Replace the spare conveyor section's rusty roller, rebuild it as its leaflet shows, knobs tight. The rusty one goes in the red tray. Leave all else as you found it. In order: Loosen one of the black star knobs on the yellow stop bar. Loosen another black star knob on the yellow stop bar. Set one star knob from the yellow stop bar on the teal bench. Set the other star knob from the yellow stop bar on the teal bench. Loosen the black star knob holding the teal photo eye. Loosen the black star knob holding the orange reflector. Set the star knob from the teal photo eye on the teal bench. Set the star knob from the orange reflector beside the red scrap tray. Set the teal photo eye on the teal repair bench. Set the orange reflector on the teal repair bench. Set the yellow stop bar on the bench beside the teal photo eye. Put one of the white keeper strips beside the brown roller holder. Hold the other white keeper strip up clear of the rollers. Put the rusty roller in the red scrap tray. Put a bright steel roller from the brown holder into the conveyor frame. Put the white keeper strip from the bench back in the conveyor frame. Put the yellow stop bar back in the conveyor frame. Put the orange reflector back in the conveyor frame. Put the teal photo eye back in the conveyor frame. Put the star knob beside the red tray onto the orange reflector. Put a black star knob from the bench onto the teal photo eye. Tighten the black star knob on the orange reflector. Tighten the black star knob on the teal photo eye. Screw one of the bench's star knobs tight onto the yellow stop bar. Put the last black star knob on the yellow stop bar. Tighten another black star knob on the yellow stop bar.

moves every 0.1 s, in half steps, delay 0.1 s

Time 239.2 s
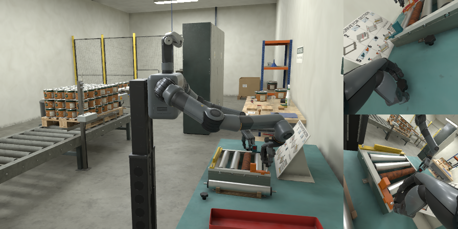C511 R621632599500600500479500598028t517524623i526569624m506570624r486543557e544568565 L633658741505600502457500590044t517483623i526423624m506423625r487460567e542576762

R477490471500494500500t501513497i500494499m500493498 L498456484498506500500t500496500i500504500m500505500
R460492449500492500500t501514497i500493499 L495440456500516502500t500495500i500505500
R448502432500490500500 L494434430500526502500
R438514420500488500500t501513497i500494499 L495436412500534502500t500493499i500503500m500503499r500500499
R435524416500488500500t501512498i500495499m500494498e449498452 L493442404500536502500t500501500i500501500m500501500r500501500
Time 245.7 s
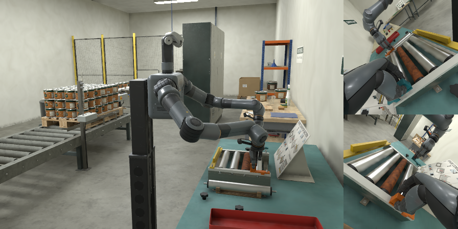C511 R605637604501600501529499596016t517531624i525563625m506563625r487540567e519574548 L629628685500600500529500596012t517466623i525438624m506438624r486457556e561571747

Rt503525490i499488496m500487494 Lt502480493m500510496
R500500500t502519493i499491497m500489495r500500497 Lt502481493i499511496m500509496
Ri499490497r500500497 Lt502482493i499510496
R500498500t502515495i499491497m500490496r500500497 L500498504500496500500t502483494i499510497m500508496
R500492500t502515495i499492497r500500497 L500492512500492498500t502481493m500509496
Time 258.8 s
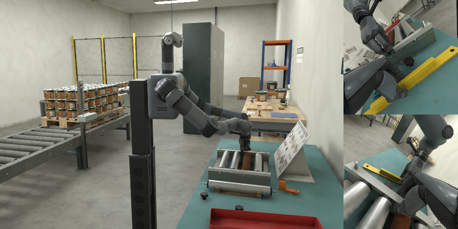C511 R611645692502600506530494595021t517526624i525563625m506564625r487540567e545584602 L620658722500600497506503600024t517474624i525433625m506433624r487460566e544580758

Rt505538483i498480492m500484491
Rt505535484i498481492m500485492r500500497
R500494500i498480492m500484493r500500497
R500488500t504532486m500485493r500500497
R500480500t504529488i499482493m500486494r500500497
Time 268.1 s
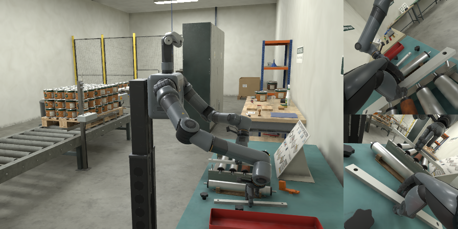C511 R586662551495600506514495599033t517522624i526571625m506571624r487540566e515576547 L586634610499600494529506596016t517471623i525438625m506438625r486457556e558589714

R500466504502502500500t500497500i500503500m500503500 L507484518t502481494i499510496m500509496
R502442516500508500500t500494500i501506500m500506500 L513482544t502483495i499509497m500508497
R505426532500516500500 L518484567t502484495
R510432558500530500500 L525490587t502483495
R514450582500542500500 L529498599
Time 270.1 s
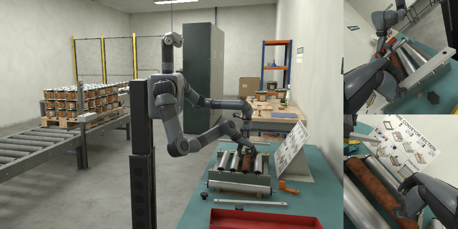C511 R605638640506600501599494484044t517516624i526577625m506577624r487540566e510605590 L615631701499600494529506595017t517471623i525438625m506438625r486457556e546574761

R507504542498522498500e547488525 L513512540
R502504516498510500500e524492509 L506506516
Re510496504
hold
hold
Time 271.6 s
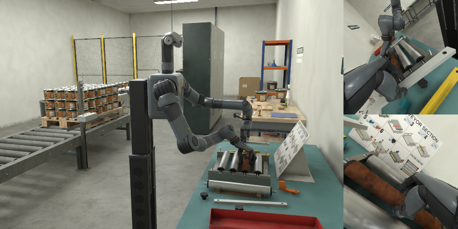C511 R607649647508600500595493470040t516517624i526574625m506574625r487540566e517603590 L617633709499600495529506595017t517471623i525438625m506438625r486457556e546574761

Rt504540486i499482494m500484494r500500497
R500508500t505542484i498479494m500482493r500500497
Rr500500497
Rr500500497
Rm500481494r500500497
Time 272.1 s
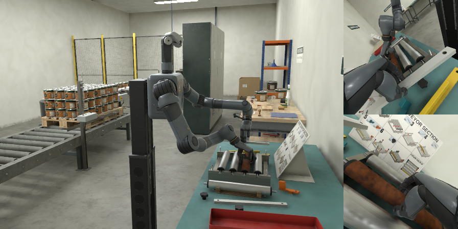C511 R607649647507600500595493470037t516520623i526574624m506574624r487540562e517603590 L617633709499600495529506595017t517471623i525438625m506438625r486457556e546574761

Rr500500497
Lm500509496
Rr500501498
hold
hold
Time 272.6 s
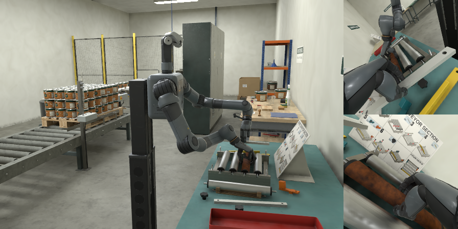C511 R607649647507600500595493470037t516520623i526574624m506574624r487541559e517603590 L617633709499600495529506595017t517471623i525438625m506438625r486457556e546574761

R500504500r500501499
R500498500
R502488500
R500478500
R500466500 L498498500
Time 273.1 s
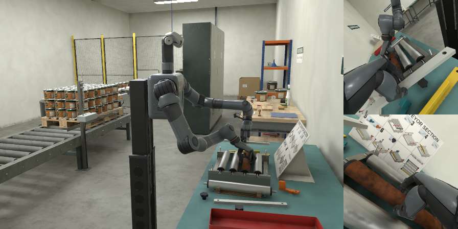C511 R607647647506600500595494470037t516520623i526574625m506574625r487542557e517603590 L617634709498600495529506595017t517471623i525438625m506438625r486457556e546574761

R500462500
R498466500
R498466502
R500472502
R500480502
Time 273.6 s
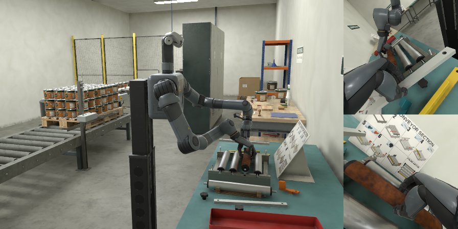C511 R607640647507600500595494470037t516520623i526574625m506574625r487542557e518602590 L617633709498600495529506595017t517471623i525438625m506438625r486457556e546574761

hold
hold
R498494500
hold
R500492500
R500480498
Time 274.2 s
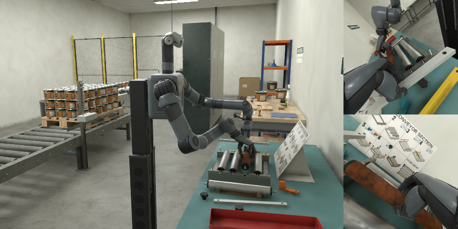C511 R607639647507600500595494470037t516520623i526574625m506574625r487542557e518602590 L617633709498600495529506595017t517471623i525438625m506438625r486457556e546574761

R498466490500502498500
R493458470500508498500e497496482
R488458444500516500500e491498474
R485466416500524500500e477502469
R483478396500530502500e467504465
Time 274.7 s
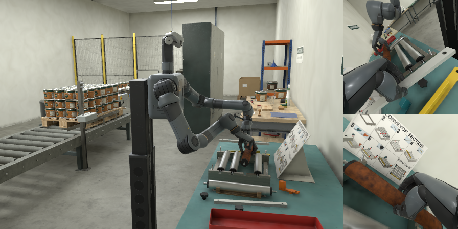C511 R605630636507600499591493459037t516520623i526574625m506574625r487542557e515602585 L617634709498600494529506595017t517471623i525438625m506438625r486457556e546574761

R481484389500532502500e463502463
R481486387500534500500t506540485m500480492r500501499e463500463
R483488386498534500500
R483488386498534500500
R483486386498534500500
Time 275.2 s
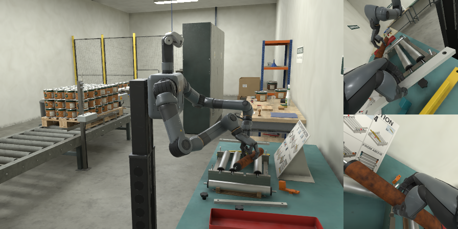C511 R600627605506600497575494434037t517520623i526574625m506574624r486543556e505602576 L617633709498600494529506595017t517471623i525438625m506438625r486457556e546574761

R483488386498534500500e471494471
R483490386498532500500e475492471
R481494387500532500500e475494475
R481496387500534500500e479494479
R483498386498534500500e483492480
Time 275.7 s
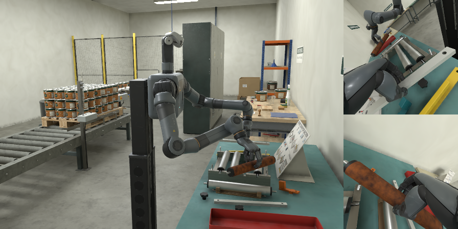C511 R595626574505600496551494414037t517520623i526574625m506574624r486543556e498601569 L617634709498600495529506595017t517471623i525438625m506438625r486457556e546574761

R483504386498534502500e487492482
R483508388498534502500e489492482
R483512388498534500500e494492484
R483512388500532500500e496492484
R481514387500532500500e502490484
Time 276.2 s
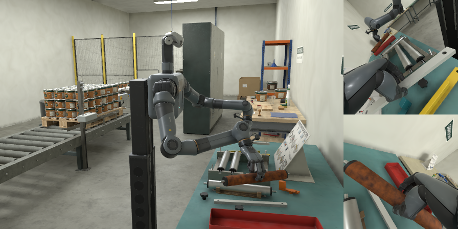C511 R591630544502600494522494403037t517520623i526574625m506574624r486543556e496599565 L617634709498600495529506595017t517471623i525438625m506438625r486457556e546574761

R483512386498534500500e508488484
R483512390498534500500e516488486
R483510388498532500500e520486483
R483512388498532500500e525482481
R483512390498532500500e531478481
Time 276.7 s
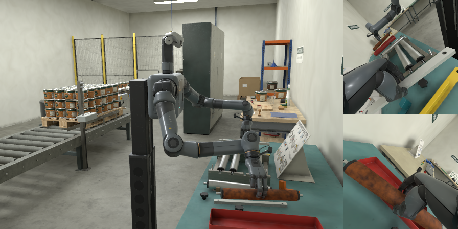C511 R586635513499600494492494401037t517520623i526574625m506574624r486543556e500595560 L617633709499600495529506595017t517471623i525438625m506438625r486457556e546574761

R483512398498530500500e536478483
R485512410498526500500e536478485
R490510440498518498500
R495506468498510498500
R498500488498504500500
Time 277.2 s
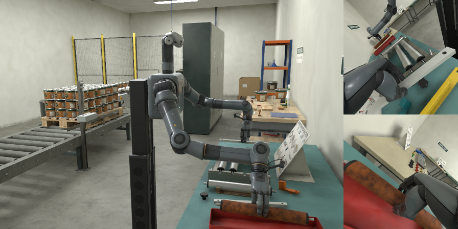C511 R582640493498600494472494404037t517520623i526574625m506574624r486543556e508591557 L617633708498600495529506595017t517471623i525438625m506438625r486457556e546574761

R498496498
hold
hold
hold
hold
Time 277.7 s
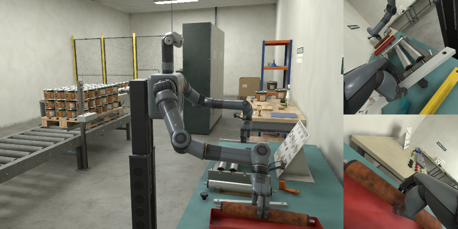C511 R582640492498600494471493404037t517520623i526574625m506574624r486543556e508590557 L617633709498600495529506595017t517471623i525438625m506438625r486457556e546574761

hold
R498492502
hold
hold
hold
R500490514500494500500
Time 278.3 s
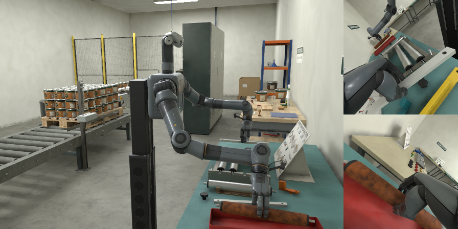C511 R582640493498600494472493404037t517520623i526574625m506574624r486543556e508590557 L617633709498600495529506595017t517471623i525438625m506438625r486457556e546574761

R503488526500488500500
R503494530500486498500
R503500526500488498500
R500500516500494500500
hold
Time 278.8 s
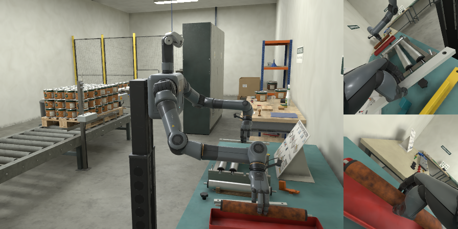C511 R583640498499600493481493402037t517520623i526574625m506574624r486543556e504593558 L617633709498600495529506595017t517471623i525438625m506438625r486457556e546574761

hold
R500500502
R498506502
R498518504
R498530504
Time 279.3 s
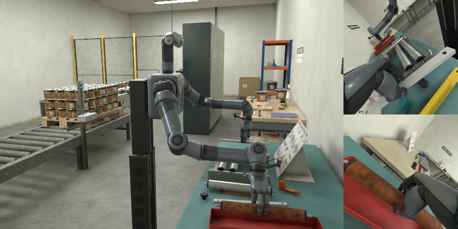C511 R583642498499600493481493402037t517520623i526574625m506574624r486543556e504593559 L617633709498600495529506595017t517471623i525438625m506438625r486457556e546574761

R498542502
R498544500
R498538502
R500528502 Lt501483495i499510497m500510495
R500516502
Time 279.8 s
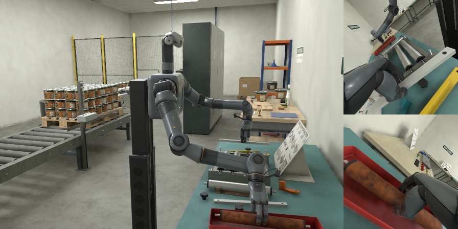C511 R583654499499600494481494402037t517520623i526574625m506574624r486543556e506594561 L617633709498600495529506595017t517471623i525438625m506438624r486457556e546574761

R498510502t503531490i499484496m500485494
R498504502t501511498i500495499m500495498
Rt500499500i500501500m500501500
Rt500499500i500501500m500501500
Rt500499500i500501500m500501500
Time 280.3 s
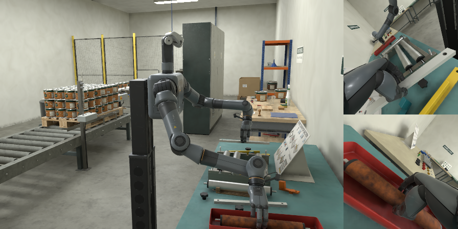C511 R583656499499600493481493402041t517518624i526575625m506575624r486543556e507594562 L617633709499600495529506595017t517472624i525438625m506439624r486457556e546574761

Rt500499500i500502500m500502500
Rt500495499i501506500m500505500r500499502
Rt500492499i501507500m500507500r500499505
Rt500494500i500504500m500504500r500499505
Rt500499500i500499500m500501500r500499505
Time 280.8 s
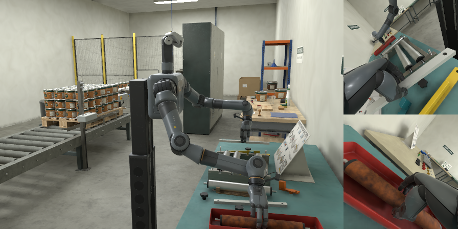C511 R583656499499600494481493402052t517513623i527581625m506580624r487542559e507594562 L617633709499600495529506595017t517472624i525438625m506439624r486457556e546574761

Rt500502501i500499500m500499500r500499505
Ri500499500r500499504
Rr500499503
hold
hold
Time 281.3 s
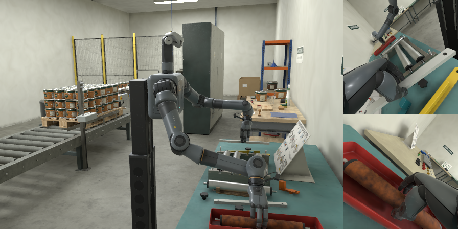C511 R583656499499600494481494402052t517512624i527581625m506581624r487540566e507594562 L617633709499600495529506595017t517472624i525438625m506439624r486457556e546574761

R500488500
R500474500500498500500
R498458502500496500500
R498452508500490500500t500499500i500501500m500501500e474496485
R499460528500470500500e449498484
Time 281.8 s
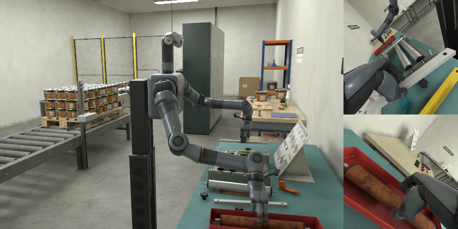C511 R583648500499600493485493401052t517512624i527581625m506581624r487540566e503594560 L617634709498600495529506595017t517472624i525438625m506439624r486457556e546574761

R496476550500446500500e424502486
R494490566502428500500e406500485
R494498574502416500500e401490481
R494502580502412498500e405476477
R494502580502412498500e417464472
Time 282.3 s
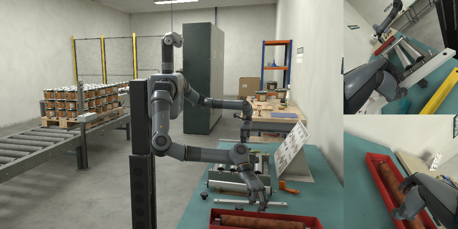C511 R582644517503600494548493413054t517512624i527582625m506582624r487540566e480592555 L617633709498600494529506595017t517472624i525438625m506439624r486457556e546574761

R494502580502410498500e431452466
R494502580502410498500e447440458
R494500578502410498500
R496500578502410500500
R498498578502410500500
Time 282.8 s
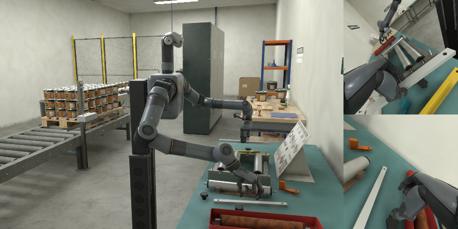C511 R581645540506600498597493477054t517512624i527582625m506582624r487540566e468575543 L617633709499600494529506595017t517472624i525438625m506439624r486457556e546574761

R500496576502414500500 Lt501482495m500508497
R498496564502426500500e562386444
R498496550502436500500e573396458
R497496544502442500500e573410472
R499496542502446500500 Lt501483495m500508496
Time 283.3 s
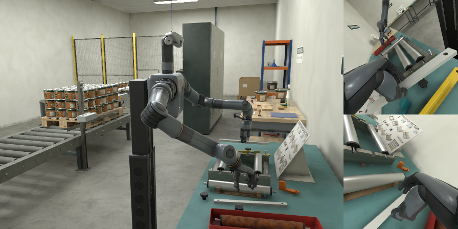C511 R581645558506600503590493543054t517512624i527582625m506582624r487540566e484550531 L617634709499600495529506595017t516472624i525439625m506438624r486457556e546574761

R499496542502446500500
R500496550502446500500
R500496562504436500500
R502496572502424500500
R502496566502430500500 Lt502482495m500509496
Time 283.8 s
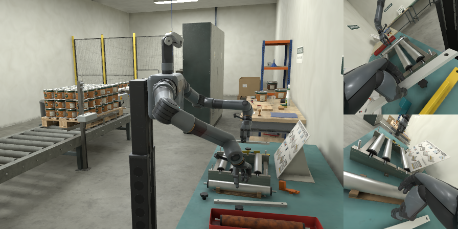C511 R580645573504600506553493585054t517512624i527582625m506582624r487540566e494553532 L617633709499600495529506595017t516472624i525439625m506438624r486457556e546574761

R503498548502448500500
R503500528502470500500
R502500510500488500500
hold
hold
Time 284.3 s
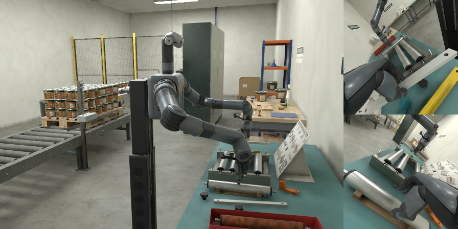C511 R580645580503600507529493595054t517512624i527582625m506582624r487540566e499558533 L617633709499600495529506595017t516472624i525439625m506438624r486457556e546574761

hold
R500500500
Re504494500
R500502500
hold
R500500500
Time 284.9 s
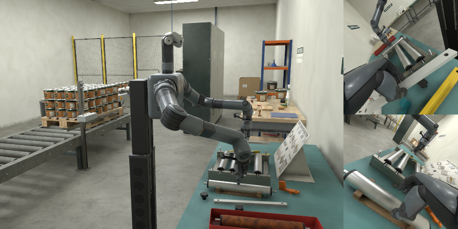C511 R580645579502600507529493595054t517512624i527582625m506582624r487540566e500557533 L617633709499600495529506595017t516472624i525439625m506438624r486457556e546574761

hold
Lt503482495
R500500500
R500506500
R500514502500498500500
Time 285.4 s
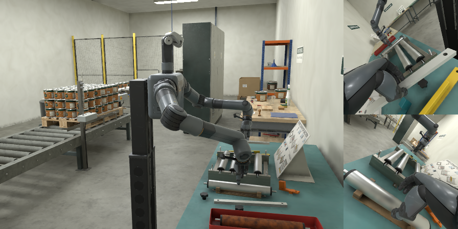C511 R580646579503600507530493595054t517512624i527582625m506582624r487540566e500558534 L617633709499600495529506595017t517472624i525439625m506438624r486457556e546574761

R500524502
R500532502
R498538502
R498536500t500503500i500497500m500497500
R500526500t500505500i500495500m500495500
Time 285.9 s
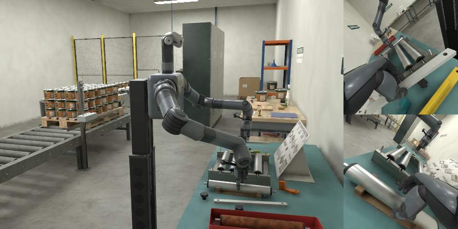C511 R580654580502600507529492596053t517512624i527581625m506581624r487540566e501563536 L617633709499600495529506595017t517472624i525439625m506438624r486457556e546574761

R500516500m500495500
Rt500504500i500495500m500495500
Rt500504500i500495500m500495500
R500500498t500504500i500498500m500500501
Rt500509499i500496500m500496499
Rt502524494i499489498m500489496r500500498
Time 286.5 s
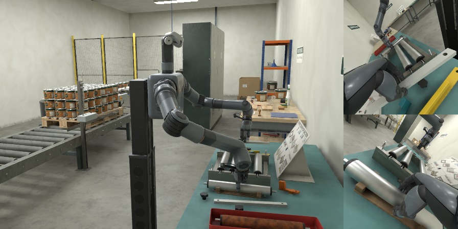C511 R580656580502600507529493596041t517518624i526576625m506576625r487540566e502565536 L617633709499600495529506595017t517472624i525439625m506438624r486457556e546574761

Rt504537487i498480495m500481493r500500497
Rt504538486i498479494m500480493r500500497
Rt504539485i498477494m500478492r500500497
Rr500500497
Rr500500497
Rr500500497
